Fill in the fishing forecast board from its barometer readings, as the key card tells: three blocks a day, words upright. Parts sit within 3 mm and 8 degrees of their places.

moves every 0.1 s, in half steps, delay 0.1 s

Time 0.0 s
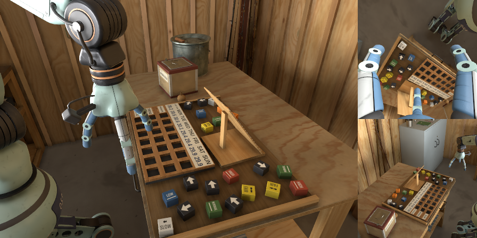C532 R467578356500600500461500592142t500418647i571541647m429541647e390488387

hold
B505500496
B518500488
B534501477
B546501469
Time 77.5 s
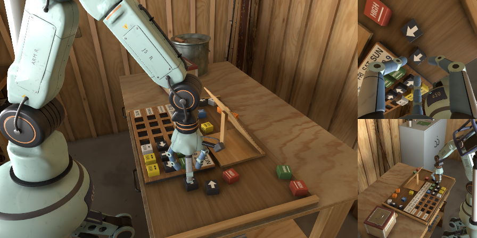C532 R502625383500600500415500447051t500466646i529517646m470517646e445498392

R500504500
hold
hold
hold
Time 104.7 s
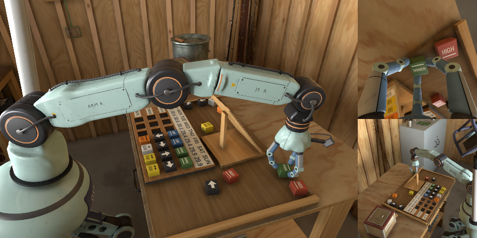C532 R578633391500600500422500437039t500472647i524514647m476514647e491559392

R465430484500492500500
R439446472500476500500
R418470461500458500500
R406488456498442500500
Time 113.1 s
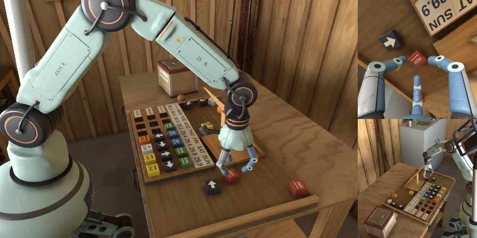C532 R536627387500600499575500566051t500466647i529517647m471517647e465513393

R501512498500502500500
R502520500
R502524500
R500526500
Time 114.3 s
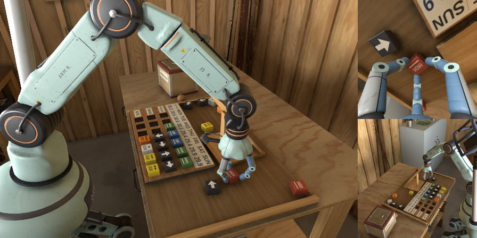C532 R536634387500600500576500565040t500472647i524514647m476514647e469516392

R500482500
R498462499
R487440489
R473428476
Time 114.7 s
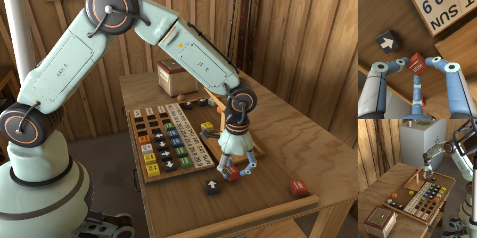C532 R536630387500600500576500565039t500472646i524514647m476514646e467514392

R452444457
R431470441500502502500
R418488447500506502500
R414496468
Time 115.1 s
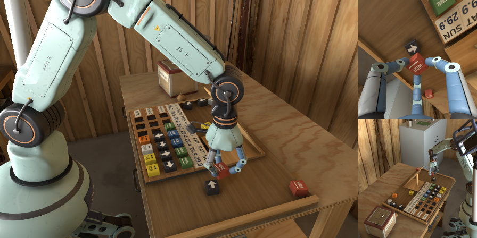C532 R526619378500600500576500565039t500472646i524514647m476514646e456505390

R424500517500504500500
R440500565500506502500
R455500592499506502500
R466500600
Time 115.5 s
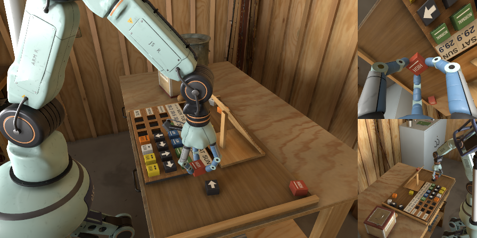C532 R508618384500600500579500561039t500472646i524514647m476514646e445498391

R470500602500504502500
R470500602502506501500
R470500602
R470498601502504500500
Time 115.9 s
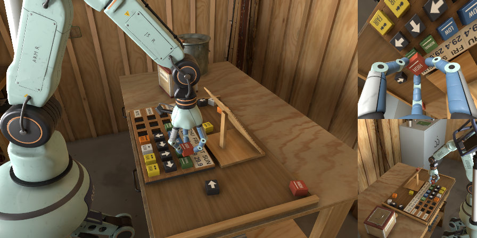C532 R502618406500600499581500558039t500472646i524514647m476514646e440496398

R468500603502506500500
R470500601502506501500
R470500601500504502500
R470500601500504502500
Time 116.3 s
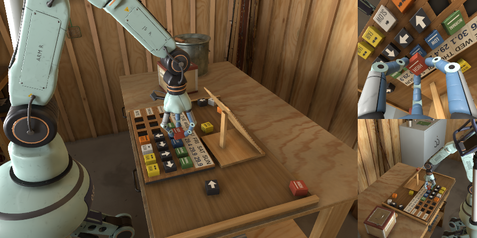C532 R496618425500600499583500555039t500472646i524514647m476514646e437495403

R468500603502504501500
R470500601502504501500
R471502596502504500500
R473504589502504500500i495498498m505497499
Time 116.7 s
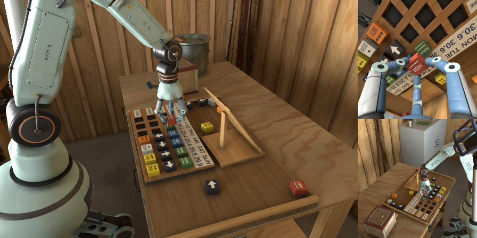C532 R488618450500600499585501552039t500472646i524514647m476514646e438497410

R476510574
R484514558
R490520535
R495522520
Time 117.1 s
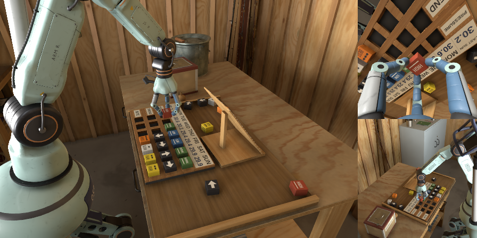C532 R484621465500600499586500551039t500472646i523514646m475514647e439499417

R498518507
R500512502
R500508500
hold
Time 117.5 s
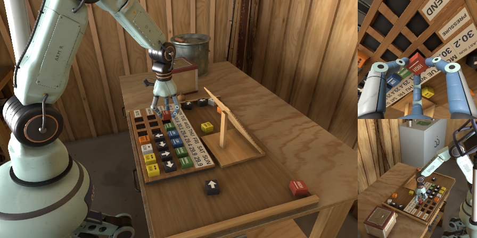C532 R483624466500600500586500551039t500472646i523514646m475514647e441501420

R500502498
hold
hold
hold
R500504500
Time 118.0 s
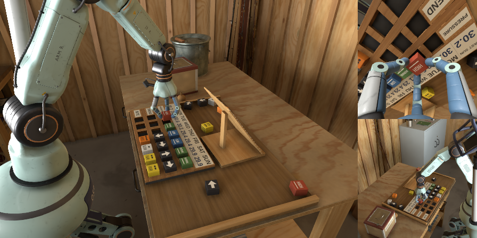C532 R483625466500600500586500551039t500472646i523514646m475514647e441501420

R500510500500498500500
R500514500
R500516500500498500500
R500518500
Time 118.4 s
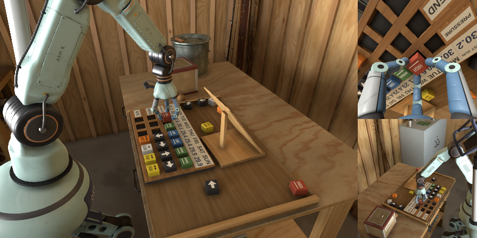C532 R483627466500600500585500552039t500472646i523514646m475514647e442502421

R500518500
R500514500
R500512500t500502499i496498499m505498498
R500510500t500501500i498499500m501500500
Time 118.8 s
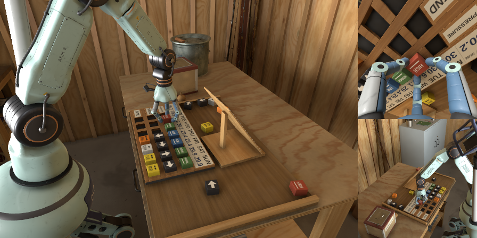C532 R483630466500600500585500553039t500472646i524515646m476513647e443503423

Rt500499500i499500500m498501500
Rt500496500i501501499m497502500
R500502498i501501499m497502500
Rm498501500
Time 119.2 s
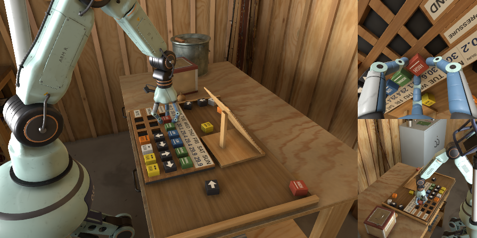C532 R483631466500600500585500553043t500470646i525515646m474515647e444504423

Ri501501500
R500496502i501500500
R502480501
R505464505i501500500m500501500
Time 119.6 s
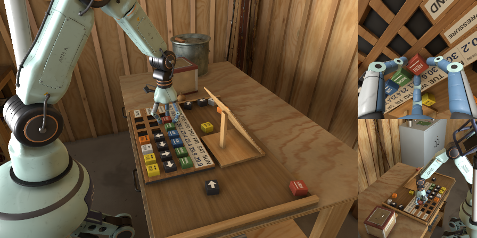C532 R483631466500600500585500553046t500468646i526516646m473515647e444504423

R522454523
R540454543t500498500i503501500m498502500
R559470561m498501500
R568488571
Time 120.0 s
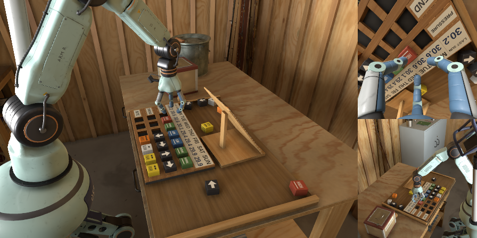C532 R489621473500600500585500552049t500467646i528516646m472516647e443503423

R571498577
R571500577
R573500576502498500500
R571502575
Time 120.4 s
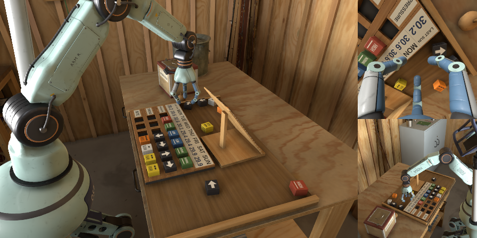C532 R505621489499600499585501553051t500466646i529517646m471517647e452514433

R568504573
R565506568
R554510556
R539514542
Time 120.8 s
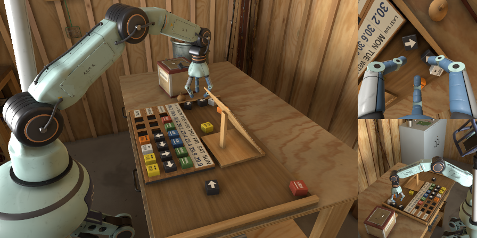C532 R519622504499600500585501553051t500466646i530517646m471517647e460532444

R525520527
R514522513
R505514505
R502506501
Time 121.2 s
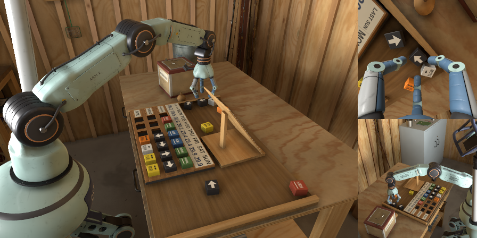C532 R524626509500600500585500553051t500466646i530517646m471517647e464544449

hold
hold
hold
R500506500
R500514500
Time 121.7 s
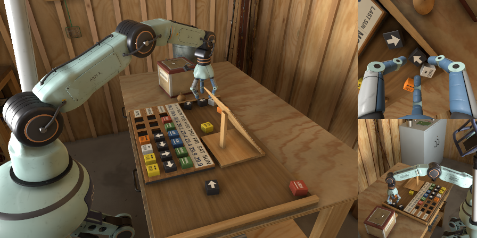C532 R524626509500600500585500553051t500466646i530517646m471517647e464545449

R502522500500502500500
R502526500
R500526500
R500522500t500504500i496498500m504497500
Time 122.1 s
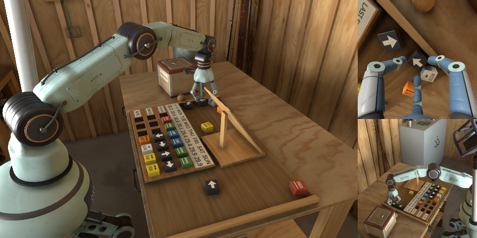C532 R525631509500600500585500552051t500466646i530517646m471517647e465547449

R500516500
R500510500t500504500m504497500
Rt500504500i496498500m505498500
Rt500504500m505498500
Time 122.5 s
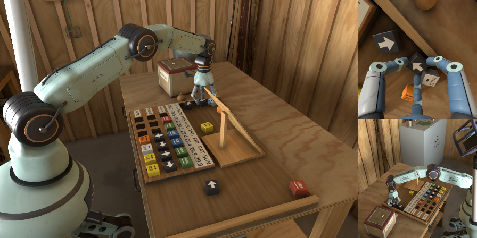C532 R525634509500600500585500552043t500470646i526515646m475514647e465548450

Rt500504500i496498500m505498500
Rt500501499i497498499m503498498
R500498500t500502499i495497498m505497497
R500482500
R498462499t500503499
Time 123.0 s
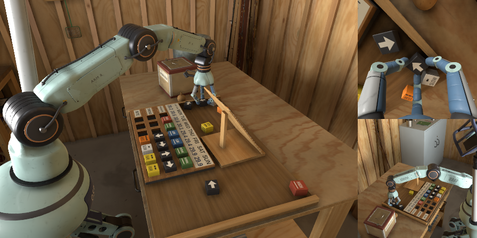C532 R524634509500600500585500552040t500471646i525514646m476513646e465548450

R489440488i496499499m504498499
R479430474
R459444451
R441468430
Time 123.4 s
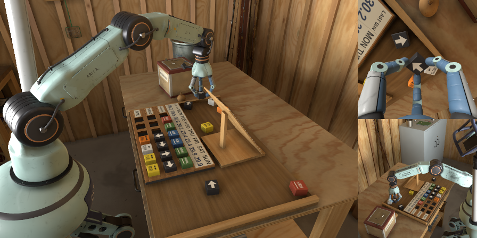C532 R522623506500600500585500552040t500472646i525514646m476513646e463538446

R432486420
R432496420498502500500
R434500420
R432500418
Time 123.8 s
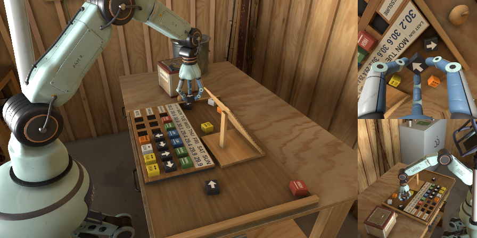C532 R507618488501600500586499552040t500472646i525514646m476513646e454517434

R432500418
R432500420
R432500418
R434500420499502502500
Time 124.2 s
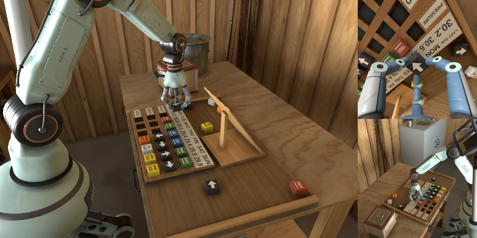C532 R492618471501600501586499552040t500472646i525514646m476513646e444504423

R436502426
R440504428
R452508442
R464514457
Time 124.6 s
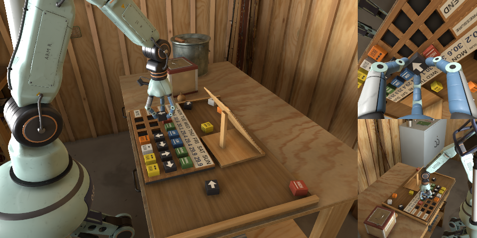C532 R478619455500600501586500551040t500472646i525514646m476513646e435496412

R477518473
R486520485
R494518493
R500514498
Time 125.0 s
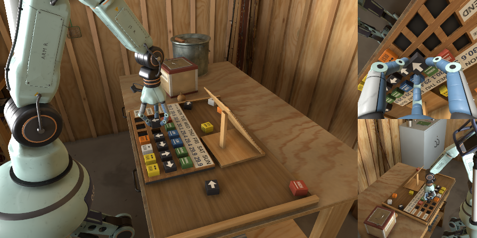C532 R474622449500600500586500551040t500472646i525514646m476513646e433494410

R500510500
hold
hold
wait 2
R502506501
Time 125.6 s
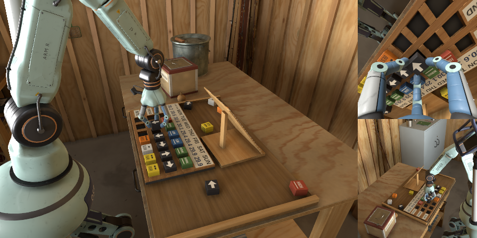C532 R473625449500600500586500551040t500472646i525514646m476513646e434495411

R500512502
R500514502
R500516500
R500516500
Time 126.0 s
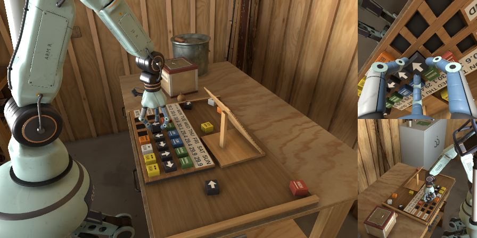C532 R474627450500600500586500551040t500472646i525514646m476513646e435496412

R500516500i496497498
R500514500
R500512500i497498499m503498499
R500508500t500501500i499500500m501499500
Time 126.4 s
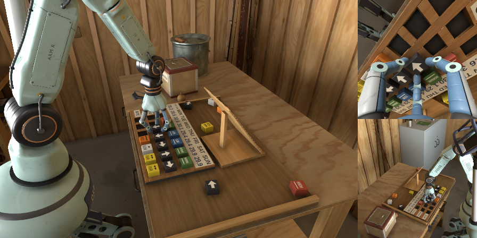C532 R474630450500600500586500551040t500472646i525514646m476513646e437497413

R500504500t500499500i501501500m499501500
Rt500497500i502502500m498502500
Rm498501500
hold
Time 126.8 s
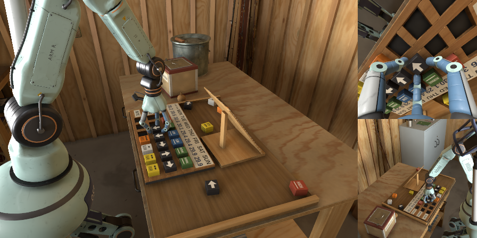C532 R474631450500600500586500551043t500470646i526515646m475514647e438498414

Rm498501500
R500498500i501500500
R500482500
R507464504
R529456517
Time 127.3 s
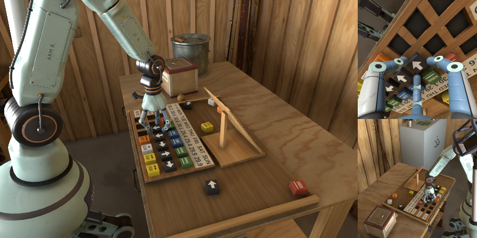C532 R474629450500600500586500551047t500469646i527516646m472515647e437497413

R554458532500504500500t500498500i502501500m498502500
R575472545500508500500
R588488552500508498500
R588498554500510498500
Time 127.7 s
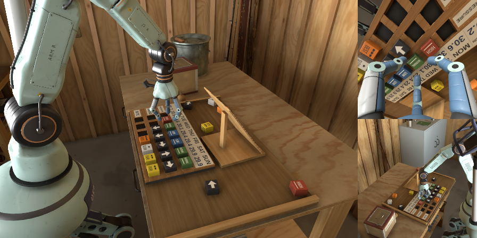C532 R487621457500600500588500548050t500467646i529516646m471517647e438498414

R588500554501510498500t500499500
R590500551502510500500
R592500553502510500500
R590502553501510498500
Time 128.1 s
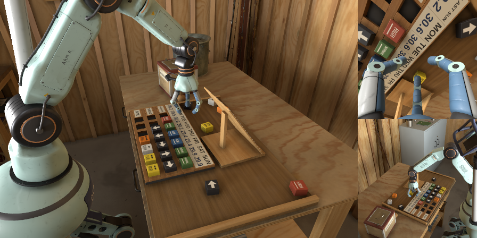C532 R507621469500600500591500541052t500466646i529517646m470517647e450507422

R588500554501510498500
R588500552501508498500
R590500551501508498500
R585502551501510498500
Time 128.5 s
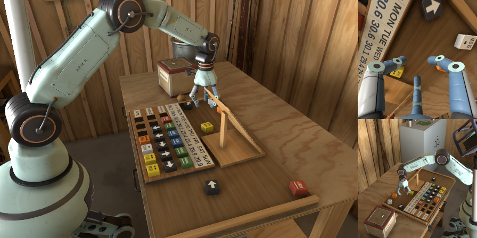C532 R524621479500600500594500535052t500466646i529517646m470517647e461522431

R581506550501510498500
R568512540
R551516530501502498500
R532520519
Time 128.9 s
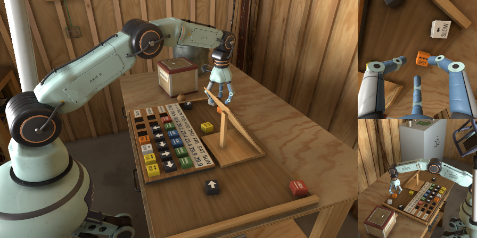C532 R542623490500600500596500529052t500466646i529517646m470517647e471543439

R517522510
R507514504
R502506501
hold
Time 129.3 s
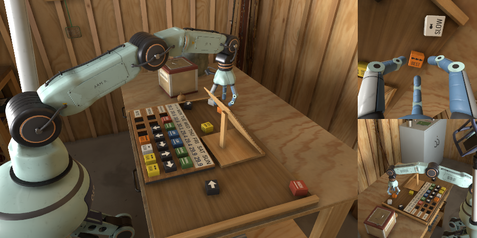C532 R545627491501600501596499529052t500466646i529517646m470517647e474553441

hold
hold
R499506502500502500500
R499512502
R499520502
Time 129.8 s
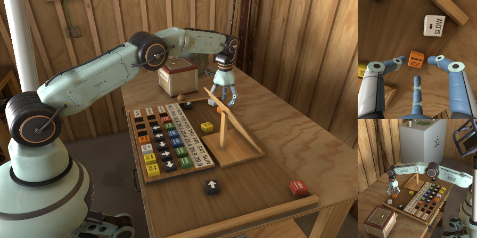C532 R545627492501600501596498529052t500466646i529517646m470517647e474553441

R500522502
R500524502
R500524500t500504500i496498500m504497500
R500518500
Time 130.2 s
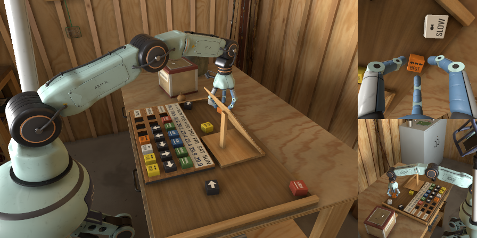C532 R545632492501600501596498528052t500466646i529517646m470517647e474555442

R502508500t500504500m504497500
Rt500504500i496498500m505498500
R500500500t500504500i496498500m505498500
Rt500504500m505498500
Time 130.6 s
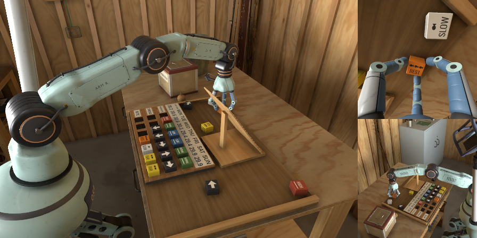C532 R545634492501600501596499528042t500470646i525515646m475514647e475556442

Rt500501500m503498499
R500496500t500503499i495497498m505497498
R500480500
R498460499500502500500
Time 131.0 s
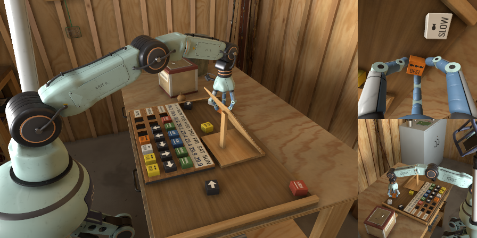C532 R545633492501600501596499528040t500472647i524514647m476514647e475556442

R481438490500506500500
R462430479500514500500
R435446465500534500500
R413472452500552502500
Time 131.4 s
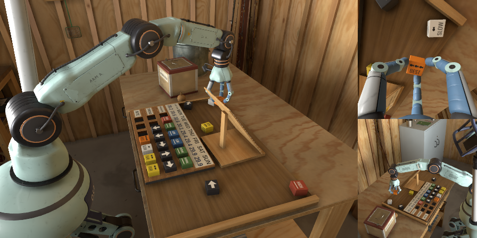C532 R539621489502600501598498520039t500472647i524514646m476513647e471542439

R404488446500562502500
R401498445499566502500
R402502447499568502500
R402502447499568502500
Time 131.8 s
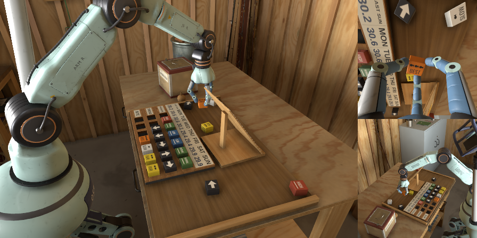C532 R519618478502600501596498473039t500472647i524514646m476513647e459518430

R404502446499566504500
R404502446499568504500
R404500448499568502500
R402500449498568500500
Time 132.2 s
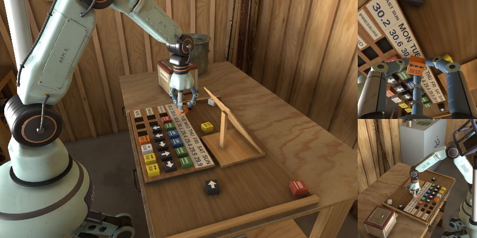C532 R498619466502600500571499429039t500472647i524514646m476513647e446505421

R404500446499568502500
R404500446499568502500
R407502450499564502500
R411504452498558500500
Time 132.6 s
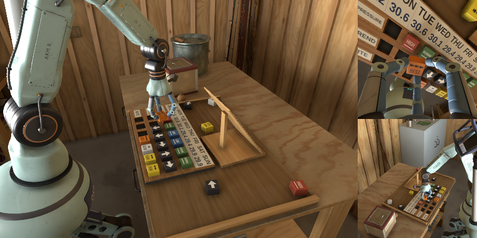C532 R476619455501600499528499404039t500472647i524514646m476513647e434496412

R426508461498542500500
R445514469500524502500
R466520480500510502500
R481522490
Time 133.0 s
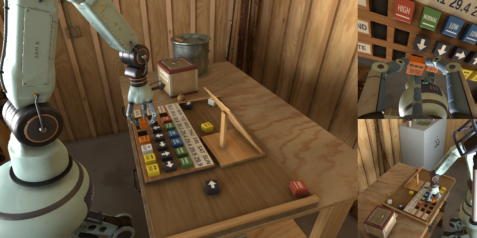C532 R463620447501600499502499400039t500472647i524514646m476513647e426491405

R493520496
R500514498
R500508500
hold
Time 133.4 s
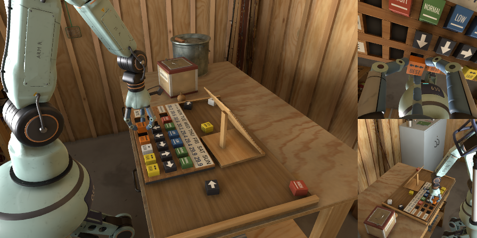C532 R460625446501600499501499400039t500472647i524514646m476513647e427492407

R500502500
hold
hold
hold
R500504500
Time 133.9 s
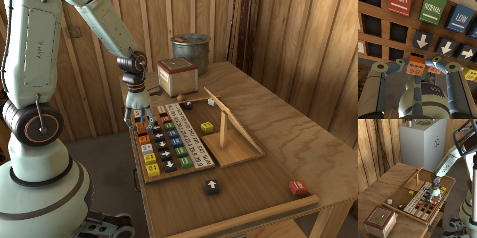C532 R460625446501600499501499400039t500472647i524514646m476513647e427492407

R500510500500502500500
R500514500
R500514500
R500516498
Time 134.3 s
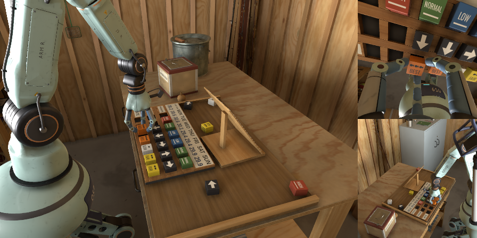C532 R460627446501600499500499400039t500472647i524514646m476513647e429493408

R500516498
R500514500
R500512500t500502499i497498499m502498499
R500510500t500501500i498499500m501500500
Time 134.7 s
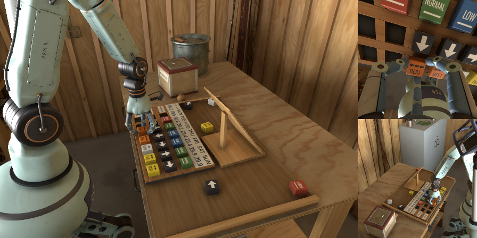C532 R460630446501600499500499400039t500472646i525514646m477513646e431494410

Rt500499500i500501500m498501501
Rt500497500i502501500m496503501
Rt500497500
hold
